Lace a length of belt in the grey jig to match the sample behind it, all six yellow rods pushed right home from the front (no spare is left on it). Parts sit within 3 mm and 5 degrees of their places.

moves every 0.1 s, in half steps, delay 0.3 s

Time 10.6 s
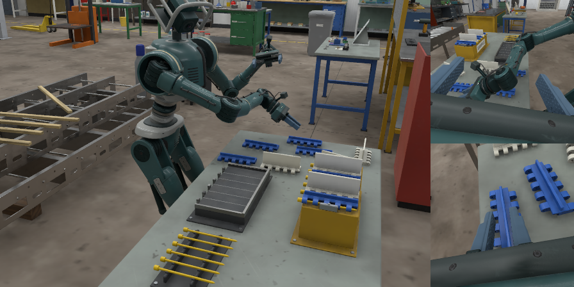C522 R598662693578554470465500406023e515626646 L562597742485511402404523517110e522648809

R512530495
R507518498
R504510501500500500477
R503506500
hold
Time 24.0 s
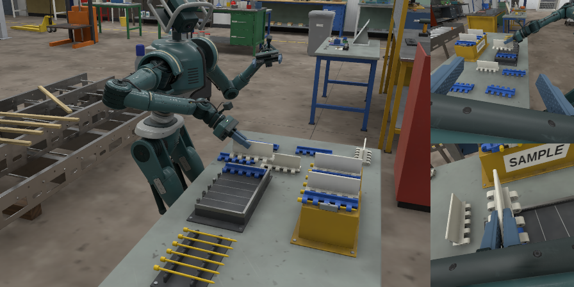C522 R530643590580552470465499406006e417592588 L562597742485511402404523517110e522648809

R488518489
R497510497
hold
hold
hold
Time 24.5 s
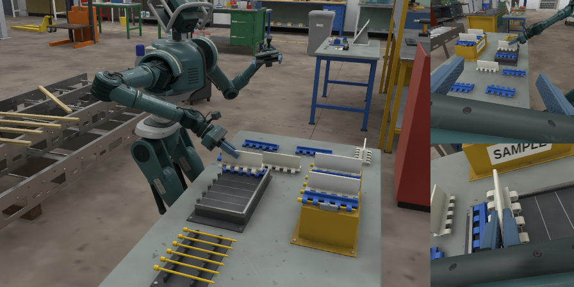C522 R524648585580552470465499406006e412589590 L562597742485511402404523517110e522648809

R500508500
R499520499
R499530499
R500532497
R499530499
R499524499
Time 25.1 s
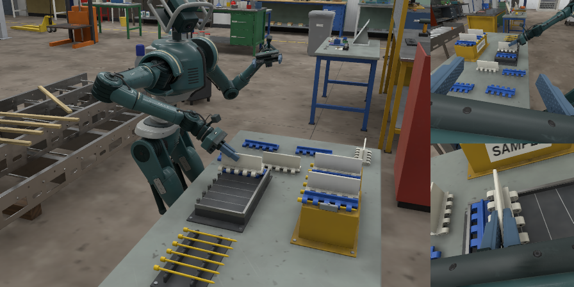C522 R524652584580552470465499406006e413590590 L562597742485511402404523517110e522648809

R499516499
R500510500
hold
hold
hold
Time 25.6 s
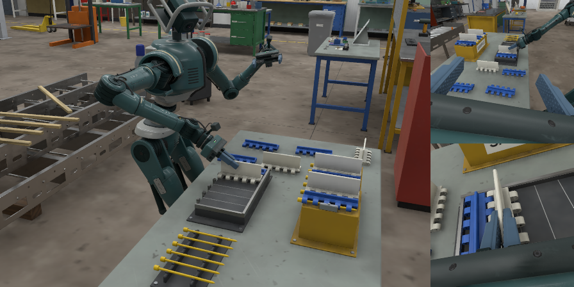C522 R523658584580552470465499406006e415592589 L562597742485511402404523517110e522648809

R500502500500500497511
hold
R500500500
R500494500
R500488500
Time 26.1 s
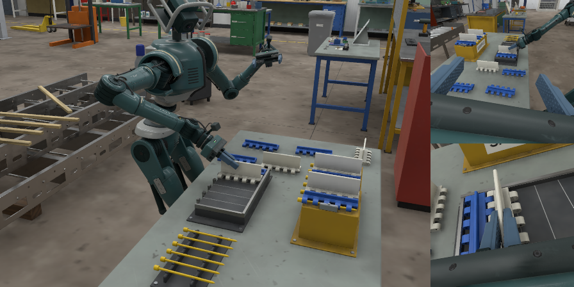C522 R523658584580552470465499406015e415592589 L562597742485511402404523517110e522648809

R501480501
R501466501
R501456501500500500506
R516458509
R534470520
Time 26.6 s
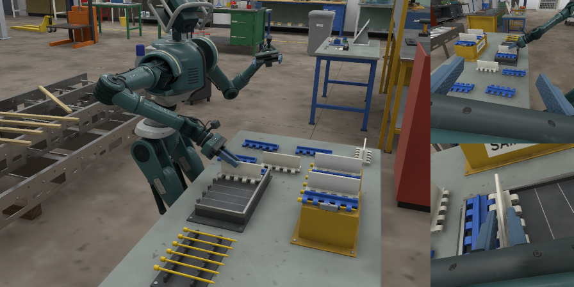C522 R524654584580551470465499406017e414591589 L562597742485511402404523517110e522648809

R560482532
R582488544
R593494552500498500500
R596500554e608544479
R595502556501498501500
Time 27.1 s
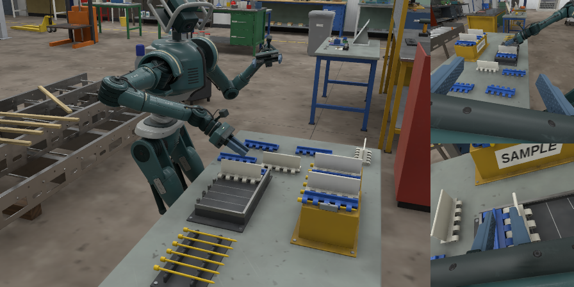C522 R535646591580551470465499406023e423596586 L562597742485511402404523517110e522648809

R595502559
R591508563
R587508568500498500500
R580508575
R576508582500498500500
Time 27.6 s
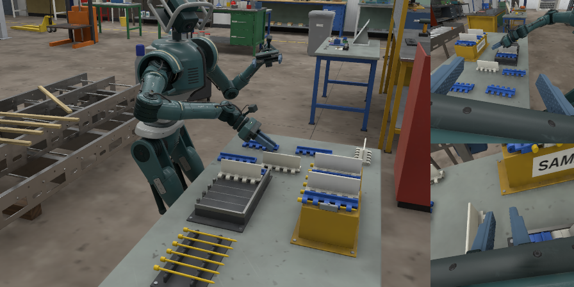C522 R561647606580552471467500406023e453607584 L562597742485511402404523517110e522648809

R571510586501498501500
R565510589
R559512593500498500500
R555514598500498500500
R552516598
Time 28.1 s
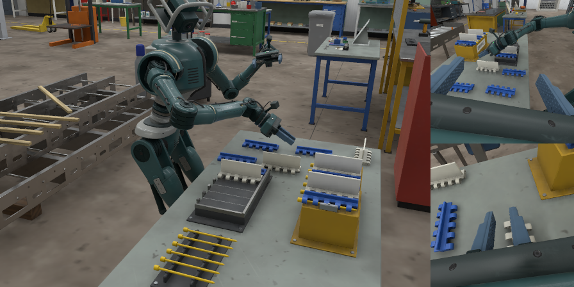C522 R581650628580553473468500405023e480614594 L562597742485511402404523517110e522648809

R550518597501498501500
R549522590
R544526580
R537530563
R532530542
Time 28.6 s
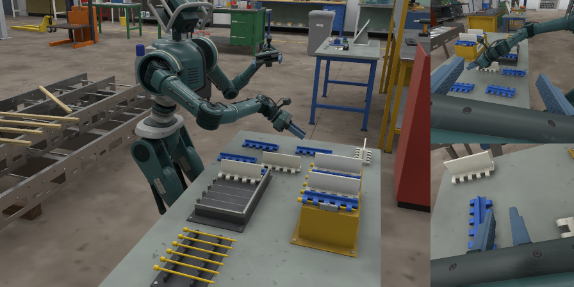C522 R596654653580554474470500405023e501620612 L562597742485511402404523517110e522648809

R522524523
R513518509
R506510503
hold
hold
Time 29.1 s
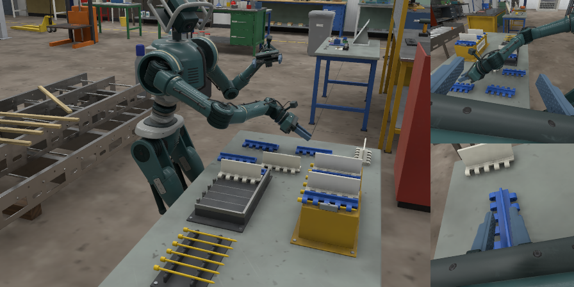C522 R603661663580554475470500405023e507624624 L562597742485511402404523517110e522648809

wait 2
R501508499
R503516497
R506530497499500501500
R506538497
R508536497499500501500
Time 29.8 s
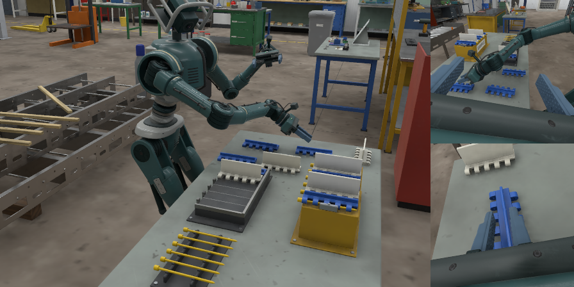C522 R604663663580554475470500405023e507624624 L562597742485511402404523517110e522648809

R510528498
R507518498
R504510498500500500477
R503504500
hold
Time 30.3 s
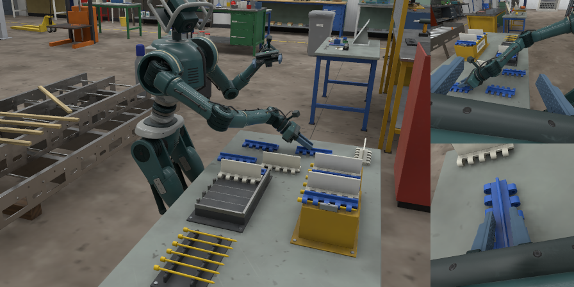C522 R606671662580554474470499405023e507627627 L562597742485511402404523517110e522648809

hold
hold
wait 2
R501488499
R500472497
R498444496
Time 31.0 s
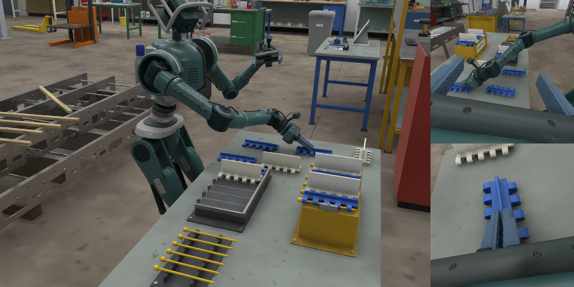C522 R606672662580554474470499405005e507628627 L562597742485511402404523517110e522648809

R495424493e506460476
R492404485
R486398474
R479398457
R472408442
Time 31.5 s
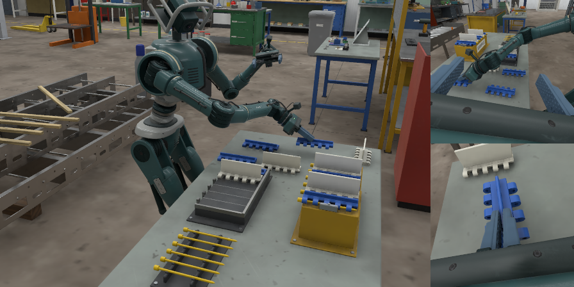C522 R605656660580554474470499405005e508620622 L562597742485511402404523517110e522648809

R464424427
R456442414500502500500
R451460405
R447474401499502499500
R444484401
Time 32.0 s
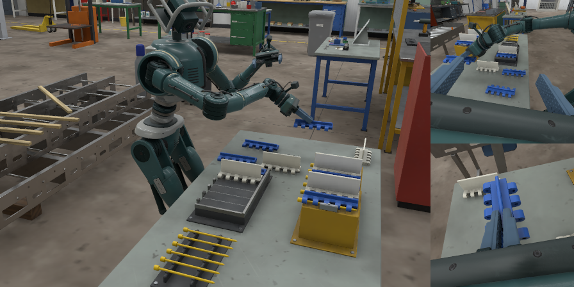C522 R597634644580555474469499405005e499609606 L562597742485511402404523517110e522648809

R440492403500502500500
R437494406
R432496409500502500500
R428498413
R424500418
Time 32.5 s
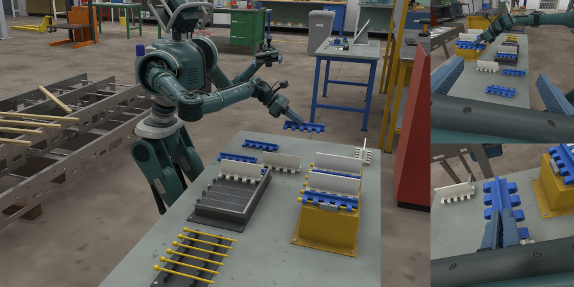C522 R581630618580554473468499405005e476606590 L562597742485511402404523517110e522648809

R418500421500502500500
R414502425
R410506432
R407508435499502501500
R405512438
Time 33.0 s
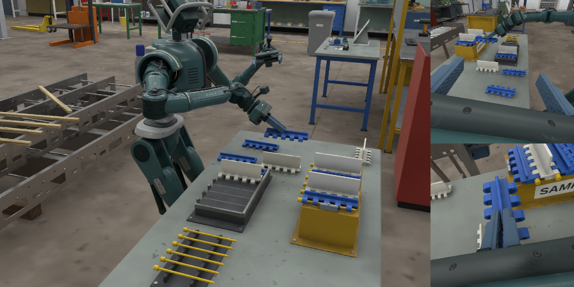C522 R559630597579554472467499406005e446601583 L562597742485511402404523517110e522648809

R404518443500502500500
R407528445
R411538447
R425554454
R440566462e457492521
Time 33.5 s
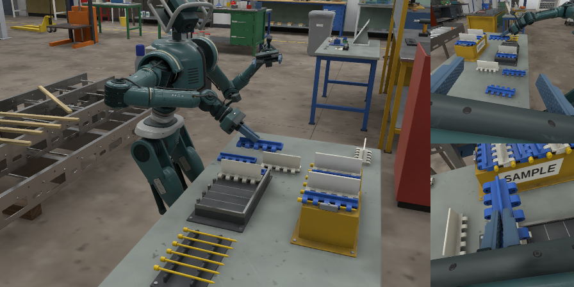C522 R534634581579554471466499406005e417592588 L562597742485511402404523517110e522648809

R460566475
R479556487
R493542496
R497528500
R499512501
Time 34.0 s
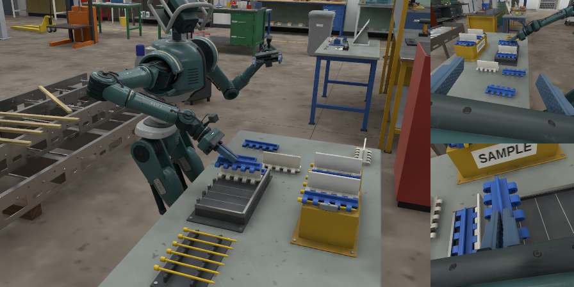C522 R520650572579554471466499406005e407590593 L562597742485511402404523517110e522648809

hold
R500500500
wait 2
R500508500
R499520501
R497530500
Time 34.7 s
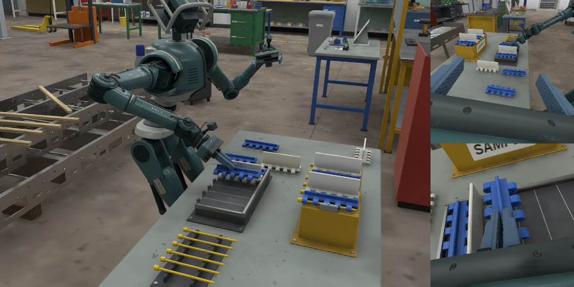C522 R519654572579554471466499406005e408591592 L562597742485511402404523517110e522648809

R497534500500502500500
R499530501
R500524500
R500516500
R499510499
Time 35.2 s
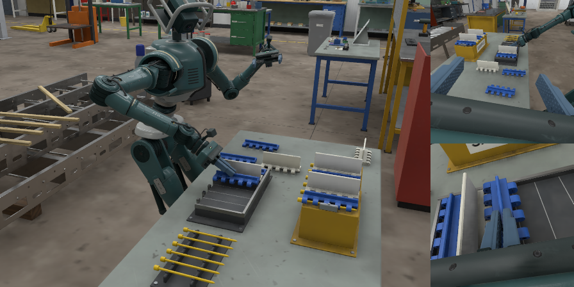C522 R519661572578554470465498406005e411594591 L562597742485511402404523517110e522648809

R500504500
hold
hold
R500502500500500500512
R500500500
hold
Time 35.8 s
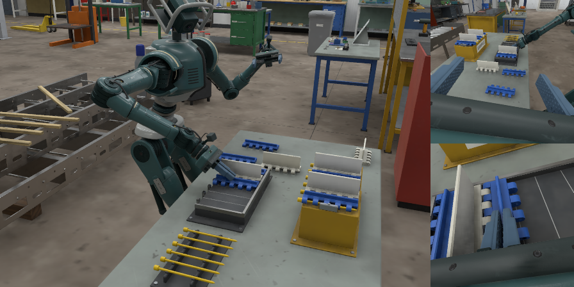C522 R519663572578554470465499406005e412594590 L562597742485511402404523517110e522648809

R500496500
R500488500
R499478501
R496462502
R492450503
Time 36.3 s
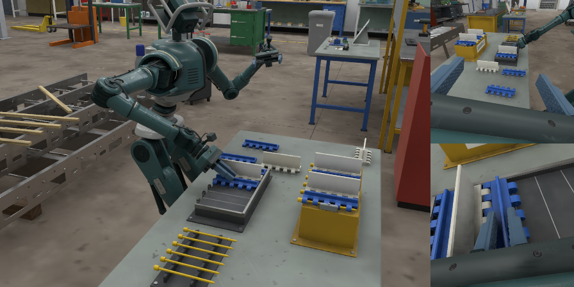C522 R519663572578554470465499406017e411594590 L562597742485511402404523517110e522648809

R488450505
R483458507
R485470505
R489482503
R494492500
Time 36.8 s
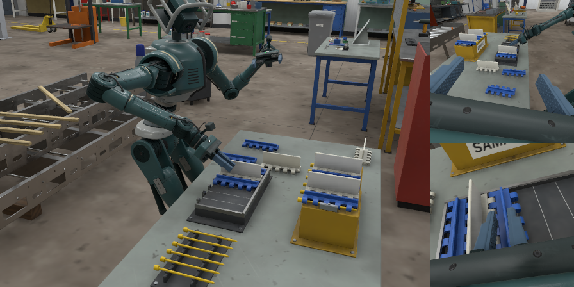C522 R517652573578554470465499406017e405589594 L562597742485511402404523517110e522648809

hold
hold
hold
B498499500
B493493500
B484486500
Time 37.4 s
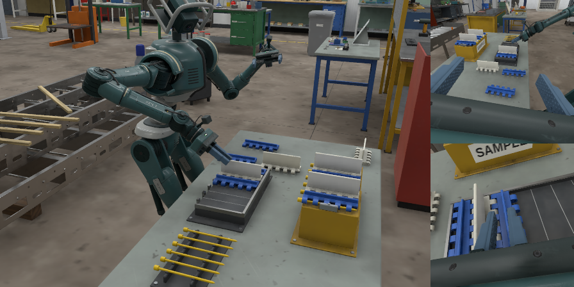C522 R515649574578554470465499406017e403587595 L562597742485511402404523517110e522648809

B475478500
B468472500
B465469500
B463467499
B462467499
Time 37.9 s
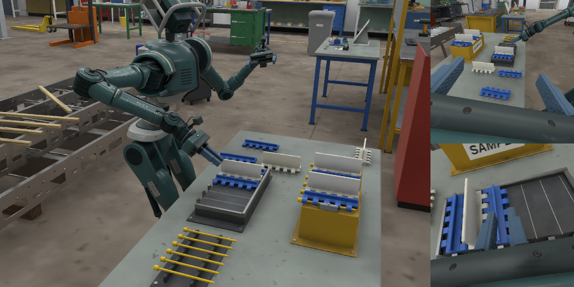C522 R503648569578554470465499406017e392587590 L550597737485511402404523517110e510648804

B464469500
B469473500
B476478500
B484485500
B492493500
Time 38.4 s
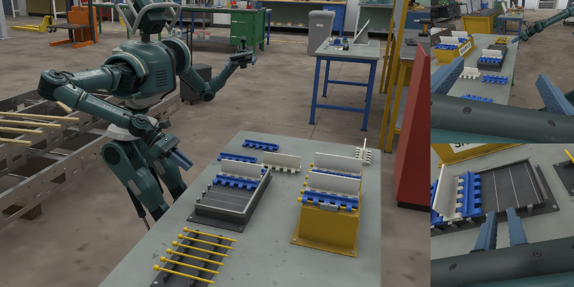C522 R478648560578554470465499406017e368587581 L526597728485511402404523518110e487648795

hold
hold
R501500501
hold
hold
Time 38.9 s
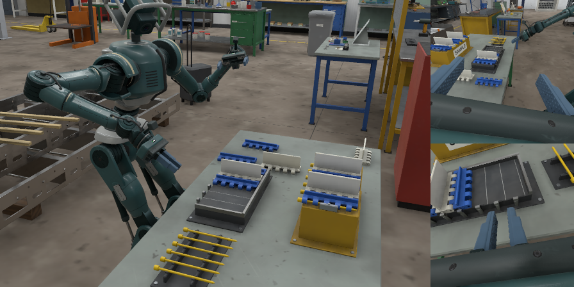C522 R473648558578554470465499406017e362587579 L521597726485511402404523517110e481648793

hold
R505500510500500500506
R511500523
R525502544500500503500
R537504563502500507500
R551506578505500510500
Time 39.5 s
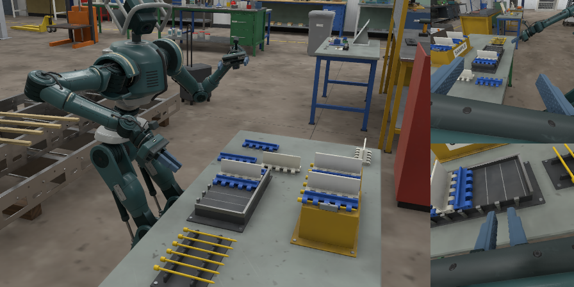C522 R474648559578554470465499406017e363588579 L521597726485511402404523518110e481648793

R561504585506500514500
R570504584507498517500
R574502582507498517500
R578500578505498515500
R578500578503498511500e633534490
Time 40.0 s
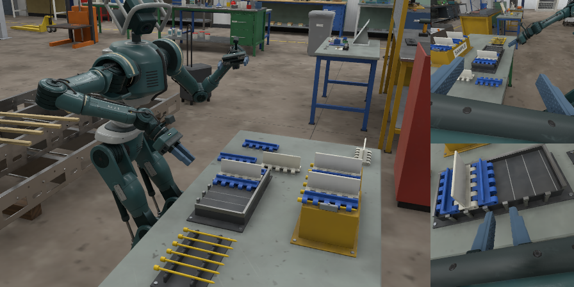C522 R487649577574562472465499406023e381596570 L521597726485511402404523518110e481648793

R572502584502500507500
R561500590501500501500
R548502599500498494500
R537504603498498490500
R524508608497500489500
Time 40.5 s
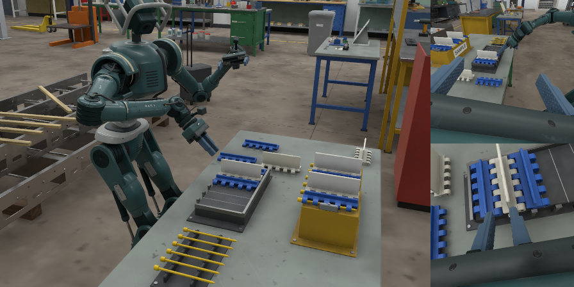C522 R507650600567570475466499406023e414605568 L521597726485511402404523518110e481648793

R516508608495500488500
R510512603497498489500
R508516593498498490500e575534554
R508522575498500493500
R511524553498500496500
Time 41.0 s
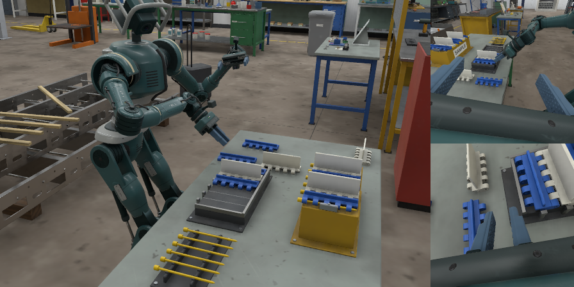C522 R515651628573563474467500406023e439616578 L521597726485511402404523518110e481648793

R510524528
R508520510
hold
R501502501
hold
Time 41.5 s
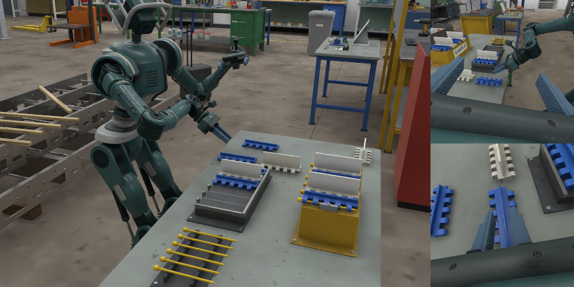C522 R518657642576559473467500406023e449622587 L521597726485511402404523518110e481648793

R500500500
R501502499
R504510498
R508522497
R517538496
R522548496499500499500
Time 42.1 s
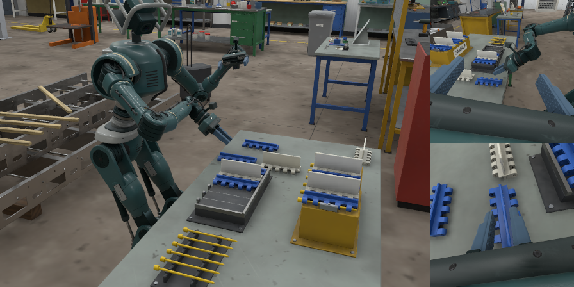C522 R518658643576559474467500405023e449623587 L521597726485511402404523518110e481648793

R521548495
R517540496
R511526497
R507514498501500499477
hold
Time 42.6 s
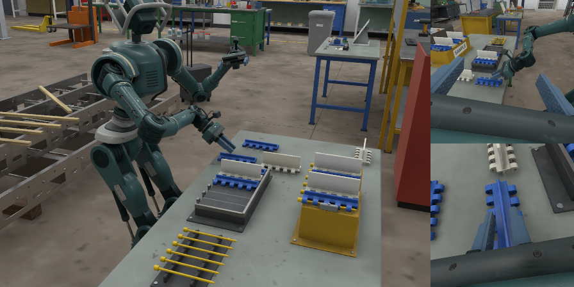C522 R523669641576559473467499406023e449627589 L521597726485511402404523518110e481648793

R500504500
hold
hold
hold
hold
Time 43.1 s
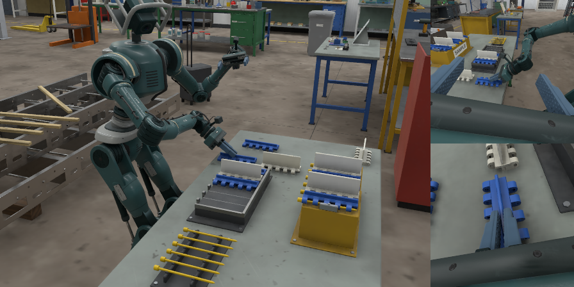C522 R524672641577558473467500406005e448628589 L521597726485511402404523518110e481648793

R500490500
R501474499
R501446496
R500426494
R498408487
R500398476
R498400458
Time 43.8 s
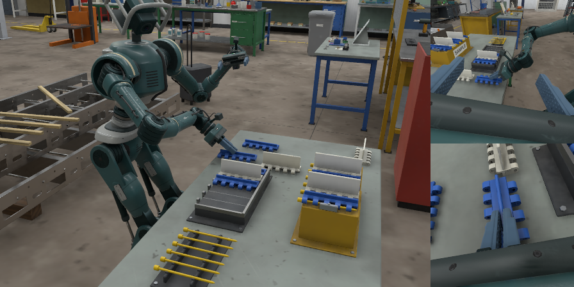C522 R524664640577559474467500405005e449623587 L521597726485511402404523518110e481648793

R494412441499502501500
R491434420
R492456404
R490474394
R490486391
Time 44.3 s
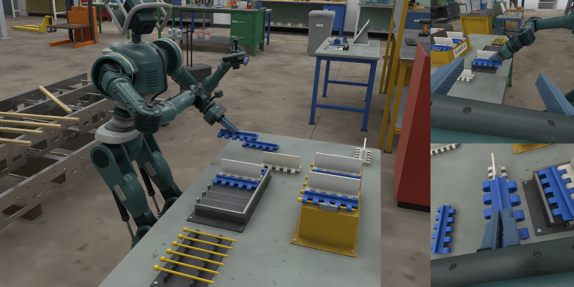C522 R523640630576559473467500406005e442610578 L521597726485511402404523518110e481648793

R488494390499502499500
R488498390
R490502389
R490506389
R488510390
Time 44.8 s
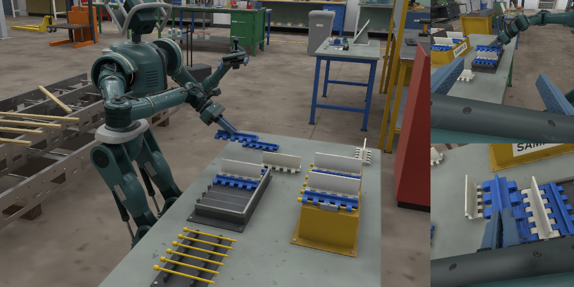C522 R520635601576559472466499406005e418604568 L521597726485511402404523518110e481648793

R489518393499502499500
R491530403
R491542417
R494548444
R496548469
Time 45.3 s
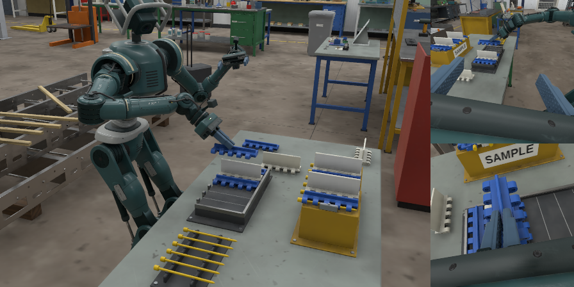C522 R517638572576559471465499406005e402601567 L521597726485511402404523518110e481648793

R498538487
R498524496
R499512499
hold
hold
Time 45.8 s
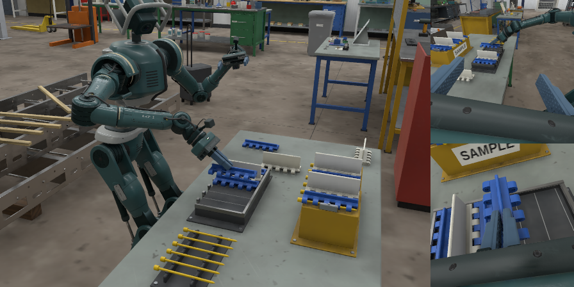C522 R516649561576559471465499406005e401603567 L521597726485511402404523518110e481648793

hold
R501506501
R500516500
R499530499
R497536500501500501500e506502500
R499538501
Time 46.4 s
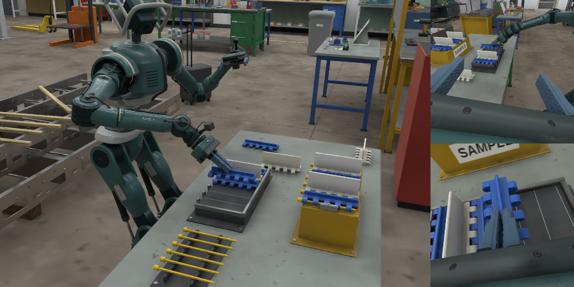C522 R516651561576559471465499406005e401604567 L521597726485511402404523518110e481648793

R500530500
R500528500
R500520500
R500516500
R500508500
